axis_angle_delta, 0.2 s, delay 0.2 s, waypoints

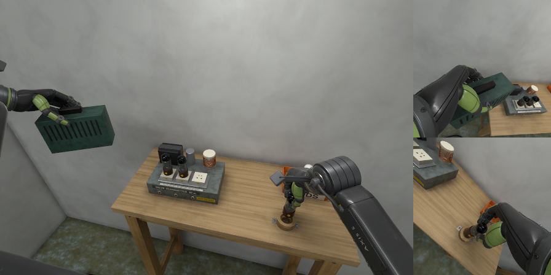R 481 -348 934, -1 0 -100, 98 21 -1, 21, tips 15 29 124, 24 64 125, 6 65 125, -10 41 57, -21 41 52. L 499 307 1126, 18 -68 -71, -97 -24 -1, 60, tips 15 -9 125, 21 -85 125, 3 -83 125, -13 -81 122, -28 -85 110. Base. Camera 31 -229 1443, 79 21 -58, 24 -97 -3

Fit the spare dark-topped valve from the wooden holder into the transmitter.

right position: 1.1 4.5 6.4; rotation: 0.63 0.77 0.00 0.1; gripper: 0.7; thumb: 0.2 2.4 -0.9; index: -0.1 -1.1 -0.4; middle: 0.0 -1.2 -0.5; ring: -0.1 0.2 -0.1; little: 0.0 0.0 0.0
left position: 0.0 0.0 0.1; gripper: 4.6; thumb: 0.8 -6.6 -3.1; index: 0.0 3.9 -0.9; middle: 0.1 2.1 -0.6; ring: 0.1 0.8 -0.1
base: 0.0 0.0 0.0
